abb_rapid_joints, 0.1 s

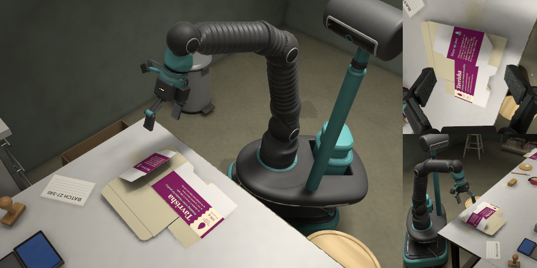R joints -37 10 62 1 87 75, 493 337 912, 26 23 -94, -57 -75 -35, 96. Torso joints 112. Camera 386 1005 1559, 0 -70 -72, -100 -1 0
MoveAbsJ [-37.3,10.3,61.9,1.4,87.2,75.4], vmax, fine, tool0;
g_MoveTo 96.0;
Set_torso [112.0];

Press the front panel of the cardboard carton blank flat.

MoveAbsJ [-37.2,6.6,64.4,0.8,87.2,74.6], vmax, fine, tool0;
